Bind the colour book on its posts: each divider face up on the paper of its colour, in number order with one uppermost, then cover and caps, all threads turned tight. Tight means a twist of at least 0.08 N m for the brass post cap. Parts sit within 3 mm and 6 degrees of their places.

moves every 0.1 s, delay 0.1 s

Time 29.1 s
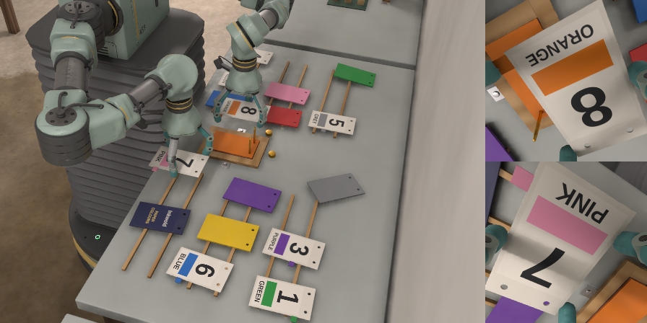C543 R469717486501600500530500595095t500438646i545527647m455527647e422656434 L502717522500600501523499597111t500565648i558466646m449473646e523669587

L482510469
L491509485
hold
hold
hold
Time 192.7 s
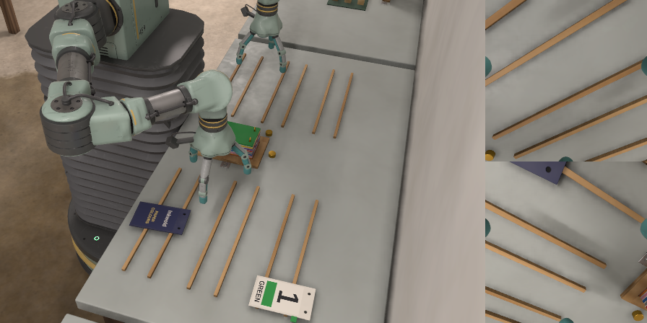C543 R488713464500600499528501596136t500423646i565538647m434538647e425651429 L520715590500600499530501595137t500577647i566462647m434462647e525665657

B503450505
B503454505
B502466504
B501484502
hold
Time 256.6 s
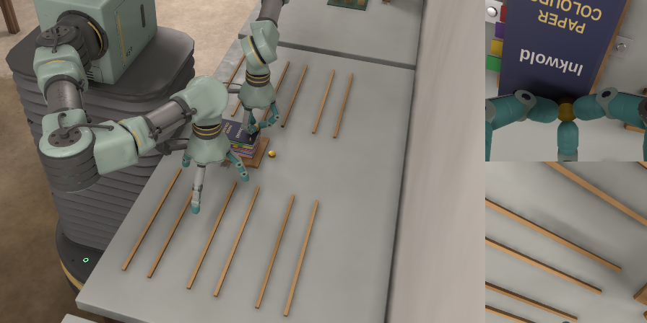C543 R485710457500600501530500595142t500418647i571541647m429541647e430650413 L513722520500600500454500589014t500515633i511491633m486494633e522634583

hold
Li493515490
hold
hold
L499499501500495500500t500492495i492509493m512501494
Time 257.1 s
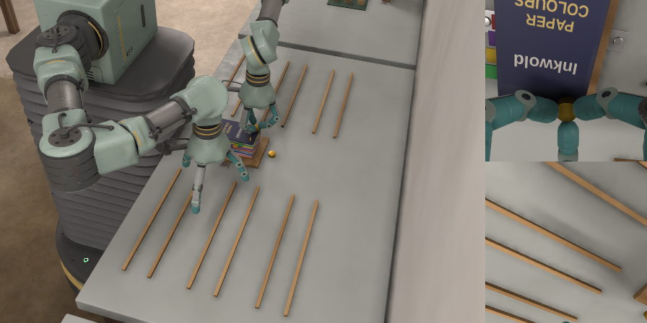C543 R485710457500600501530500595142t500418647i571541647m429541647e430650413 L513722520500600500464500593014t500515633i511491633m487494633e522634583

L499498501500487500500t500497498i498504498m504500498
L499498501500471500500t500501500i501500500m499500500
L499499501500457500500t500503500i502499500m498499500
L499499501500446500500t500504500i503497500m496499500
L500499501500444500500t500505500i505496500m495498500
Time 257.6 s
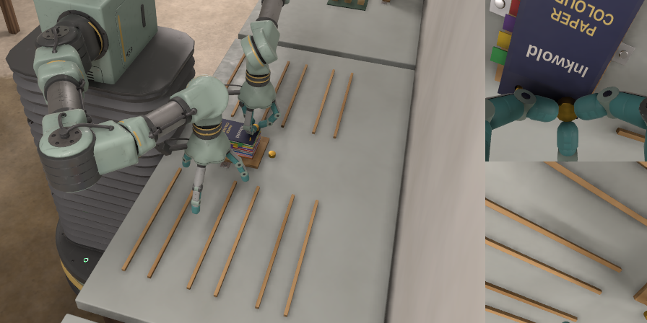C543 R485710457500600501530500595142t500418647i571541647m429541647e430650413 L513722520500600500432500573018t500518633i513490633m485493633e522635583

L500499502500457500500t500503500i505498500m496497500
Li503500500m498497500
Lm500498500
hold
Li500501500
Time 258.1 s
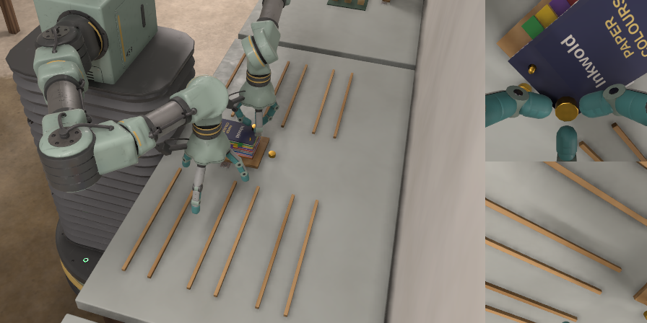C543 R485710457500600501530500595142t500418647i571541647m429541647e430650413 L513722520500600501410500543026t500521633i517489633m482490633e523636584

L499499501
Lt500494500i495504500m505503500
Li495504500
Li495503499m505503499
Lt500496499i495503499m505503499
Lt500501499i499501499m505503499
L499499501t500499498i497502497m503501498
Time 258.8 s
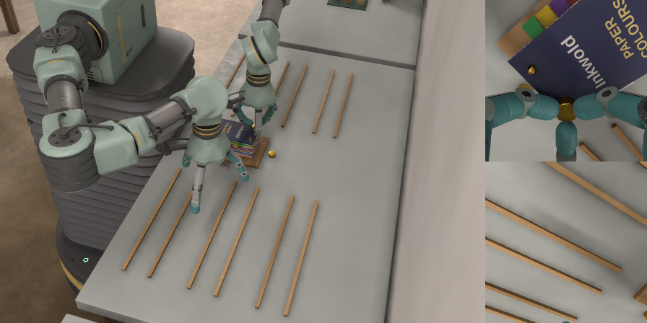C543 R485710457500600501530500595142t500418647i571541647m429541647e430650413 L513722520500600500410500543014t500516633i513493633m487493633e523636584

Lt500495496i491505494m508504494
Lt500491495i487507491m511506491
Lt500492496i488507492m511506492
L499499501500501500500t500492495i488507491m512506491
L499499501500508500500t500491494i486508489m513507489
L499499501500519500500t500490493i485509488m514508488
L499499501500529500500m515508488
L499499501499533500500t500489493m516508487
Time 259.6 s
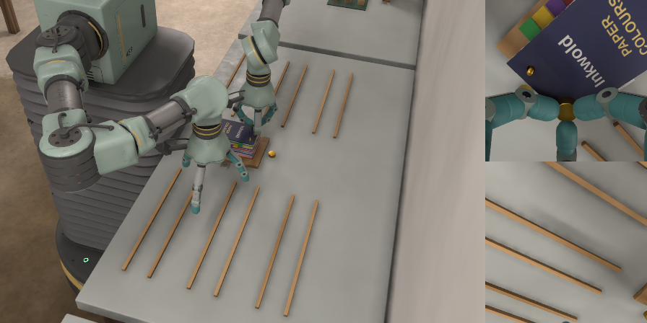C543 R485710457500600501530500595142t500418647i571541647m429541647e430650413 L513722520500600501413499549014t500515632i512492633m487493633e523636584

L499499501499533500500i486511488
L499499502499531500500
L499499502500525500500i488513488m518505487
L499499501500516500500
Li489515488m520503487
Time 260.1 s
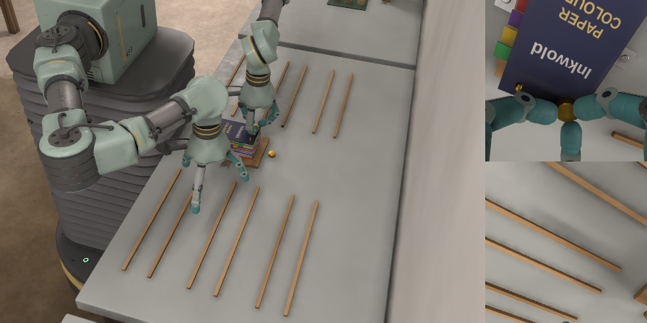C543 R485710457500600501530500595142t500418647i571541647m429541647e430650413 L513722520500600500442500581015t500515633i510489633m485497633e522634583

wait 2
Li489517488m521501487
Lt500492495i490510491m515504490
Lt500497498i497505497m506501497
L499497502t500501500i501500500m499500500
L499490502t500502500i502499500m498499500
L500483501500497499500t500504500i503498500m496498500
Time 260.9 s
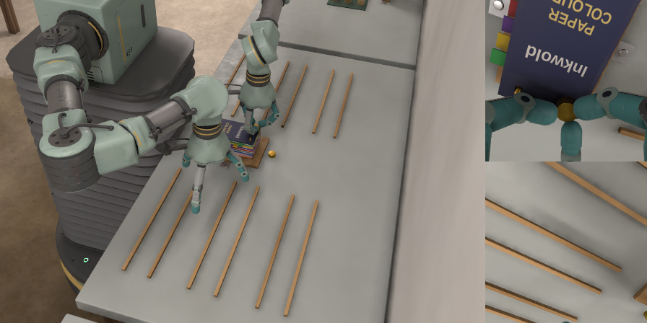C543 R485710457500600501530500595142t500418647i571541647m429541647e430650413 L513722520500600500445500584015t500516633i510489633m485496633e522634583

L504483498500479499500t500506500i506497500m495497500
L507489495500457500500t500506500i508498500m495495500
L510496492500439500500i507500500m498495500
L512499491500430500500i504501500m499496500
L513500491500428500500m500497500
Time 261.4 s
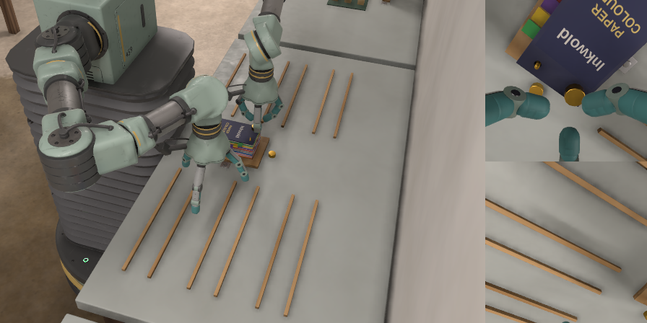C543 R485710457500600501530500595142t500418647i571541647m429541647e430650413 L515718518500600500415500553030t500523633i519487633m480491633e522632583

L513500491500427500500i501501500
L512500491500427499500e502515494
L512500491500426499500t500499500e502516494
L511502491500426499500e501515492
L512503492500426500500
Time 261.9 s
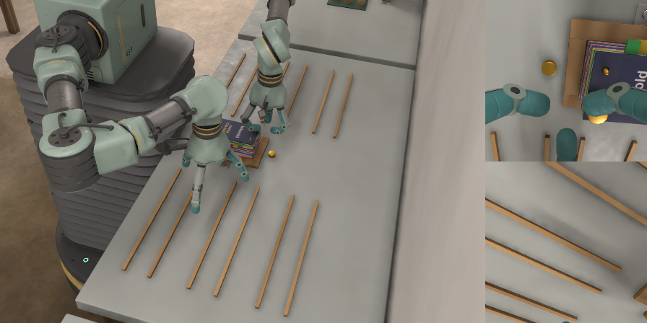C543 R485710457500600501530500595142t500418647i571541647m429541647e430650413 L521719514500600501409500460031t500523633i520488633m480489633e522637581

L510506493500427500500
L509509494500427500500
L506512496500427499500
L504514497500426499500
L502514499500426499500
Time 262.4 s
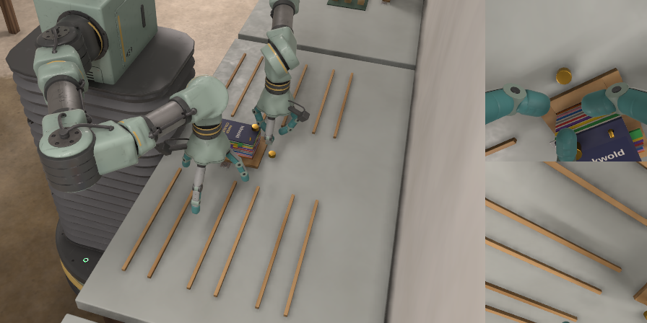C543 R485710457500600501530500595142t500418647i571541647m429541647e430651413 L524723511499600500493500400030t500523633i520488633m480489633e523644578

L501515500500426500500
L500515501500426500500
L499516501500426500500
L499515501500428499500m501500500
L499515501500432500500
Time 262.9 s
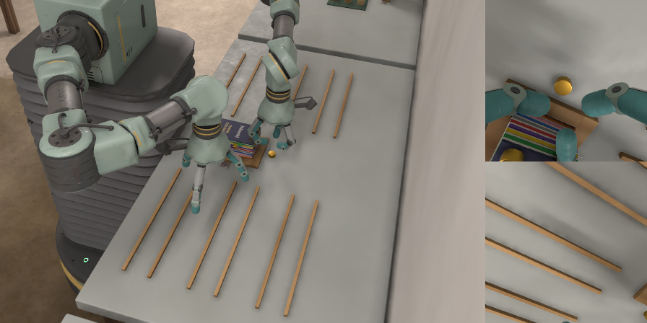C543 R485710457500600501530500595142t500418647i571541647m429541647e430651413 L525728510499600500573500431030t500523633i520488633m480489633e523650579

L499510501500450500500
L499505501500471500500
hold
hold
hold
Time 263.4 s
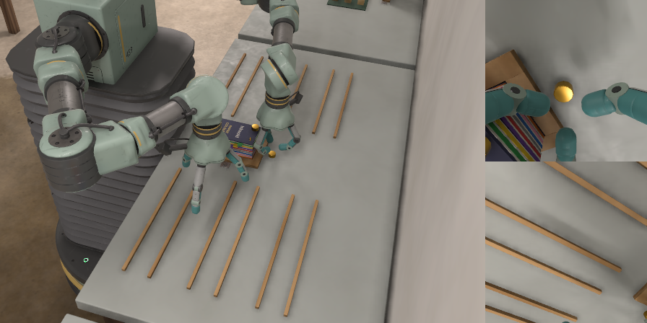C543 R485710457500600501530500595142t500418647i571541647m429541647e430651413 L525732510500600500598500478030t500523633i520488633m480489633e524655579

hold
L500507503
L499514504
L499519504
L499518503
L500512502
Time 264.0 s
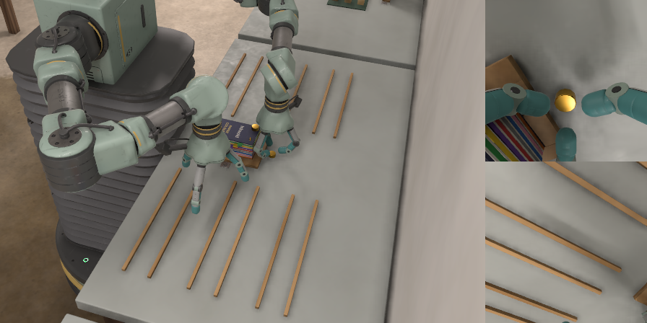C543 R485710457500600501530500595142t500418647i571541647m429541647e430651413 L525737511500600500598500478030t500523633i520488633m480489633e524658579

L499507501
L500502501
hold
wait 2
Lt500495500i495503500m505503500
hold
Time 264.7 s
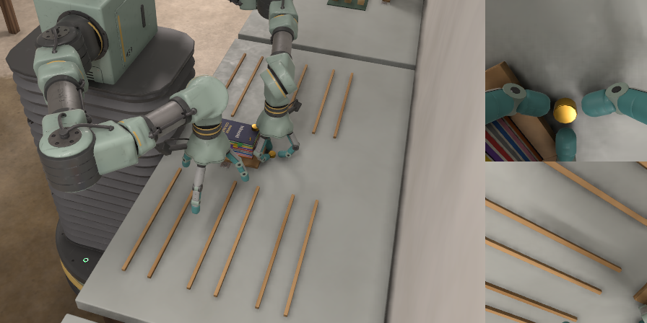C543 R485710457500600501530500595142t500418647i571541647m429541647e430651413 L525739511500600500598500478030t500523633i520488633m480489633e524660579

Lm505503500
Lt500496500i495503500m505503500
Lt500496500i495503500m505503500
Lt500496500i495503500m505503500
Lt500500499i498501498m502501498
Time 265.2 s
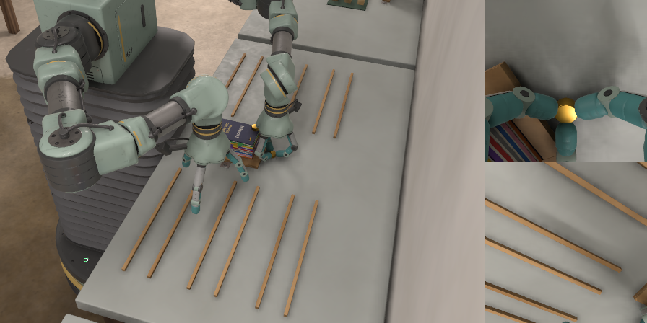C543 R485710457500600501530500595142t500418647i571541647m429541647e430651413 L525739511500600500598500478015t500516633i514492634m487493634e524659579

Lt500498498i495503496m505502496
L499499501t500497497i495503495m505503495
L499496501i496502497
L498488501500497500500m504502497
L496476501500492500500t500498498
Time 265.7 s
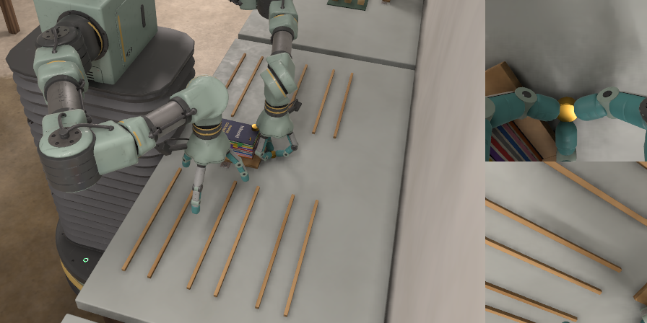C543 R485710457500600501530500595142t500418647i571541647m429541647e430651413 L525738511500600500598500478014t500516632i513493632m488493633e524659579

L493466500500478500500e501487502
L490461500500458500500
L488460499500440500500
L486460500500429500500
L480463499500425500500t500496498
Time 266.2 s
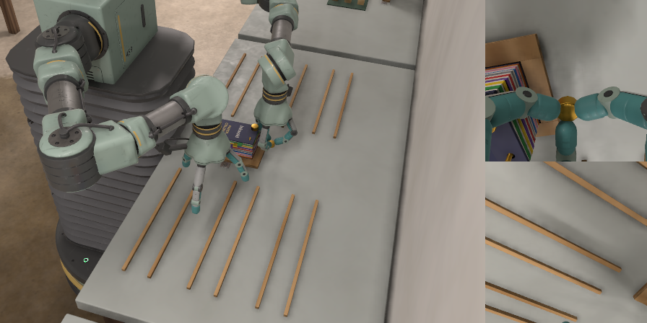C543 R485710457500600501530500595142t500418647i571541647m429541647e430650413 L523727511500600500599500513014t500517632i514495632m489493632e524655580

L472468497501424500500i495498498m502502499
L466476496501426500500i495500497m504502497
L463487496501431500500
L467496498501445499500m507503496
L476502500501466499500t500494497
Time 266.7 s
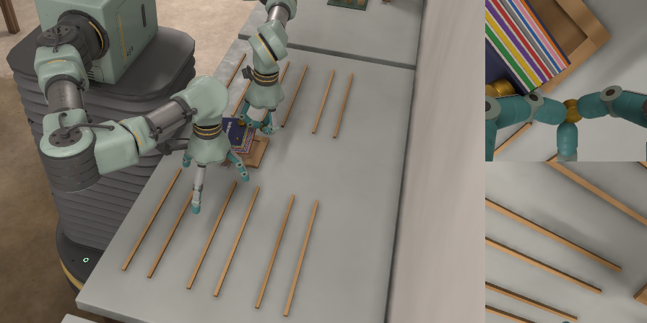C543 R485710457500600501530500595142t500418647i571541647m429541647e430650413 L515714509499600499536501593013t500519634i507496629m485492634e524653579

L485505502501484499500i502500501
hold
hold
hold
hold
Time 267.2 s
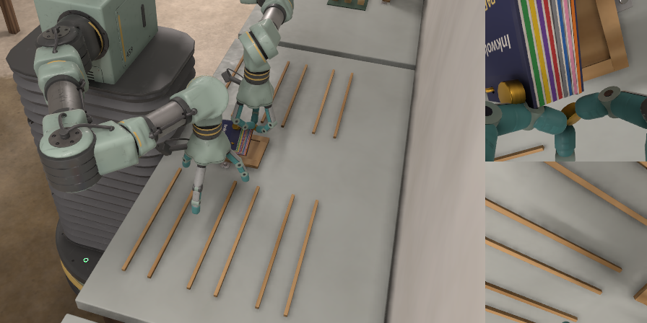C543 R486710457500600501530500595142t500418647i571541647m429541647e430650413 L511713509499600499514501599013t500517633i503493627m484490635e524654579

Lm509507494
Lt500497499i506502504
hold
Lt500498500i505502503
Lm505501499
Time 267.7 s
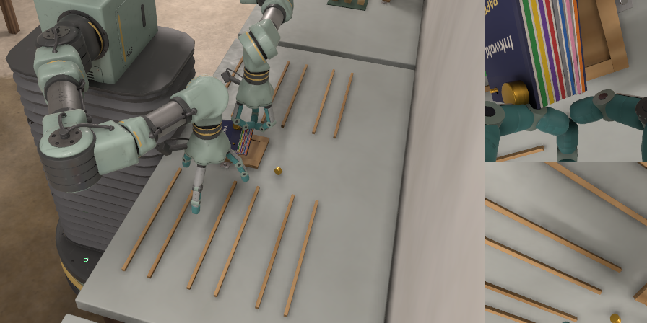C543 R486710457500600501530500595142t500418647i571541647m429541647e430650413 L511713509499600499514501599003t500512631i501494627m490496631e524654579

Li504502502m505501499
Lt500499500m505501499
L494506503t500499500i504503502
Lt500499500m505501498
Lt500499500i505503502
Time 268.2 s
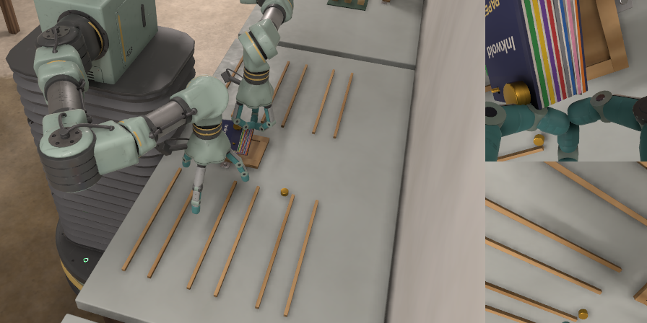C543 R486710457500600501530500595142t500418647i571541647m429541647e430650413 L511713509499600499514501599001t500510631i501495628m491497631e524654579

hold
Li506503501m504501498
Lt500499499
Li507503502m503501499
Lt500499500i507502502m503500499
